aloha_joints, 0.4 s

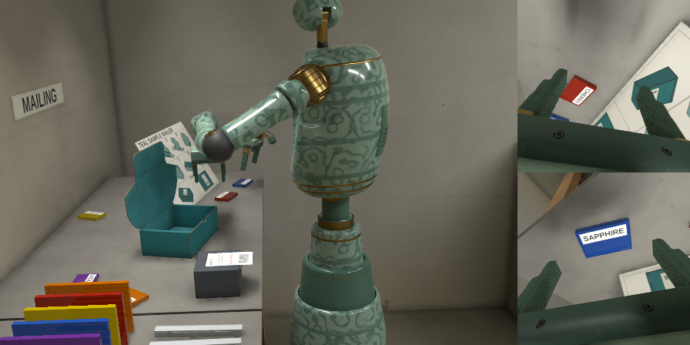R joints 56 55 -80 123 74 -95 104, 391 -234 90, 27 -3 -96, 9 100 0, 110. L joints 58 37 -71 108 93 -95 20, 426 102 122, 9 -26 -96, 96 28 1, 84. Torso joints 433. Base. Camera -297 1815 634, 29 -92 -26, -96 -29 -5
[1.020, 0.642, -1.238, 1.889, 1.631, -1.661, 0.353, 0.76, 0.976, 0.966, -1.400, 2.151, 1.297, -1.661, 1.807, 1.00, 0.433, 0.000, 0.000, 0.000]

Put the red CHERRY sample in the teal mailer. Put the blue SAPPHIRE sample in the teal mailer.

[1.074, 0.345, -1.296, 1.628, 1.695, -1.714, 0.067, 0.76, 0.976, 0.966, -1.400, 2.151, 1.297, -1.660, 1.806, 1.00, 0.433, 0.000, 0.000, 0.000]
